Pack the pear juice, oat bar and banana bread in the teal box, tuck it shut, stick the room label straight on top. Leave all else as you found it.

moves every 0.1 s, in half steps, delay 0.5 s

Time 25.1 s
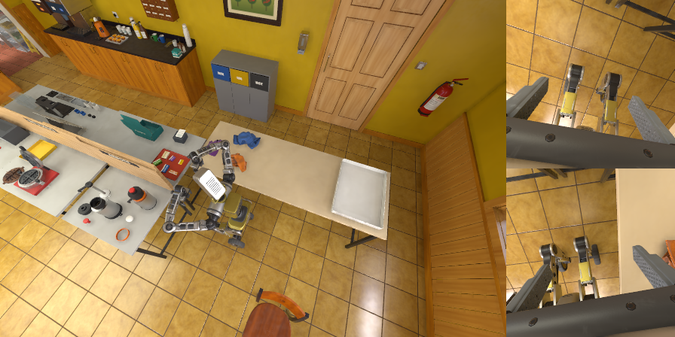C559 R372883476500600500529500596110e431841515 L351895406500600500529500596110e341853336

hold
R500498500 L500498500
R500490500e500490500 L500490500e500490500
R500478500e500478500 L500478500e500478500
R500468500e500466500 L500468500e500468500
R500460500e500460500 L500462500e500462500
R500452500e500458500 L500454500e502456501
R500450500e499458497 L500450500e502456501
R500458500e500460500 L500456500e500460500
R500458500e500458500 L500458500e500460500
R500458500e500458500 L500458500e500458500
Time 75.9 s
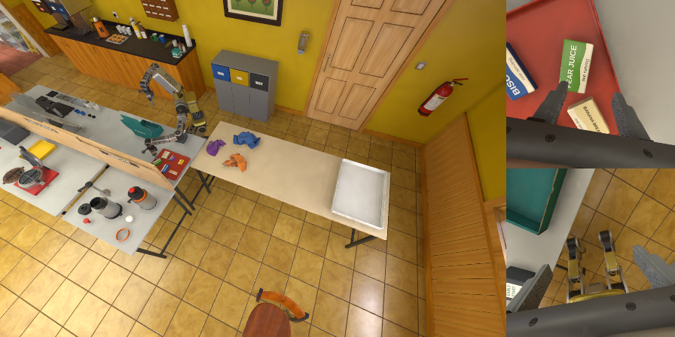C559 R218860682500600500472500596110e228804753 L240913530490599493443500582060e312861561

L499518502
L499534502
L499542502
L500540500
L500540500
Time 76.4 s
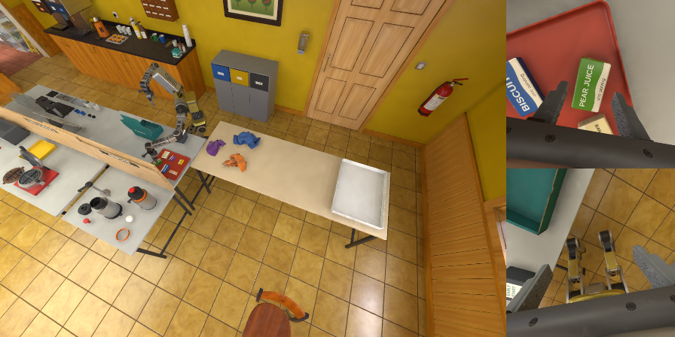C559 R218860682500600500472500596110e228804753 L240917524489599492441500581060e310861560

L500538500
L500524500
hold
L497500501
L497500501498500499497
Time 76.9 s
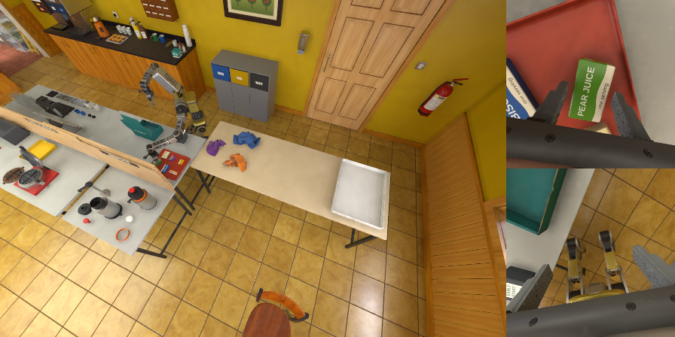C559 R218860682500600500472500596110e228804753 L240925524489599492441500581060e310862560

L500500500
hold
L500500500500498500497
L500500500
L500500500500500500497
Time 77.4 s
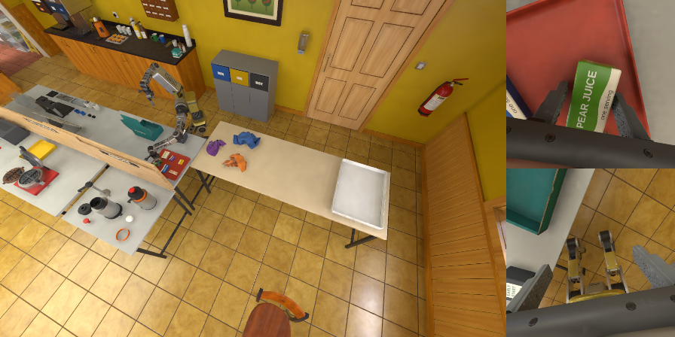C559 R218860682500600500472500596110e228804753 L239930524489599492441500581060e309863560

hold
L500500500500500500497
hold
L500500500500500500497
hold
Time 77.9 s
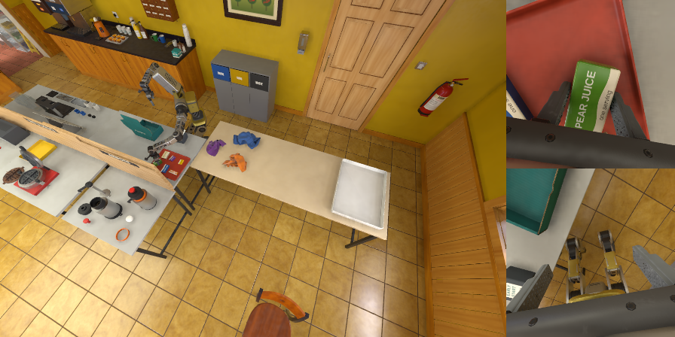C559 R218860682500600500472500596110e228804753 L239930524489599491440501580054e309863560

L500500500500500500497
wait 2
L499458513
L500420530500498500500
L499426563500494500500
L500458591500490500500
L500476605500490500500
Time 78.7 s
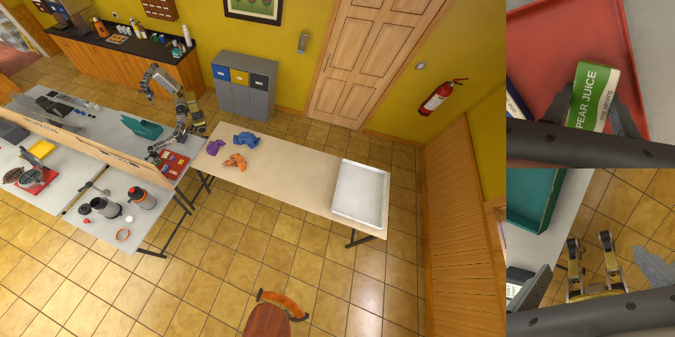C559 R218860682500600500472500596110e228804753 L239930524489599491440501580046e309863560

L499482608502490501500
L498482610502490501500
L499484608503490499500
L501484609501488498500
L498482610500488500500
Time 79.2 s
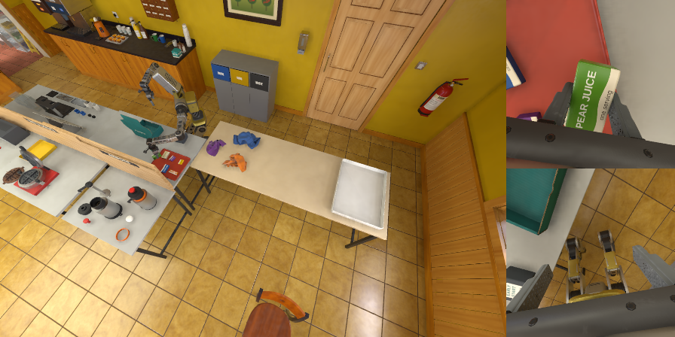C559 R218860682500600500472500596110e228804753 L239916539489599490436501577046e315861561

L498482610502490501500
Re500500500 L499482608503490499500e458492497
L499482608503490499500
L494484609500490500500
L479486604500490500500
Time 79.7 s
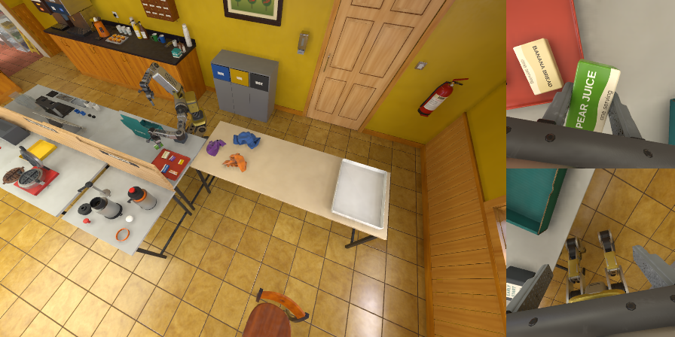C559 R218860682500600500472500596110e228804753 L239911569490599489429501570046e316861561

L460488598502488501500
L437492584503488499500e382486530
L420496568501488498500
L408496556500488500500
L404500550502490501500
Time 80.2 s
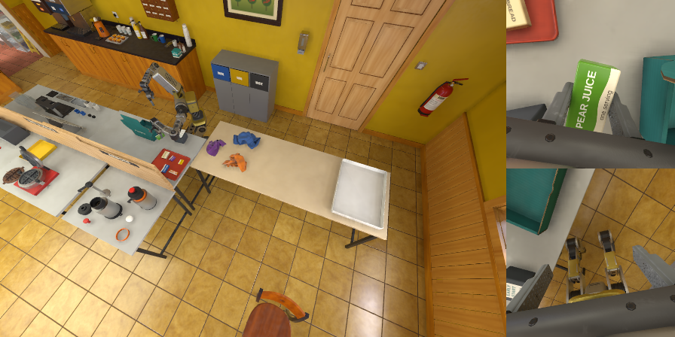C559 R218860682500600500472500596110e228804753 L238907598491599488422501563046e302859560

L401500547501490503500
L401500547499490502500
L401500547500490500500
L399500546502490501500
L399500546501490503500
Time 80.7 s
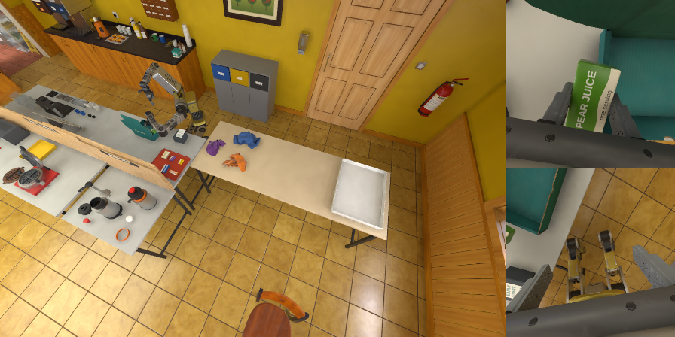C559 R218860682500600500472500596110e228804753 L218905618493599488416501554046e272857569

L399500546499490502500
L402500545499490502500
L408500541501490503500
L439500524
L478498506499498502500
